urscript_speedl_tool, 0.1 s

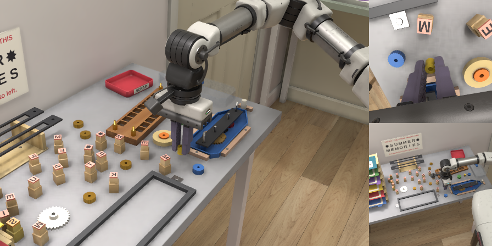R 21 563 803, 0 100 0, -86 0 52, 14. Camera 602, 3 53 85, 100 -5 0

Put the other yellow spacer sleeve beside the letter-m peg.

speedl(in_tool([0.002, -0.003, 0.048, 0.00, 0.00, 0.00]), a=5)
rq_move(235)
